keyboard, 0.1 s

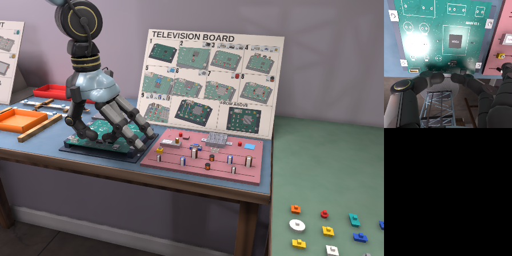R -218 341 632, 5 100 -1, 97 -5 -25, 12, tips 0 -20 158, 30 120 160, 0 16 160, -30 120 161. Camera 379, 1 43 90, 100 -2 0

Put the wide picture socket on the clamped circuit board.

> x3
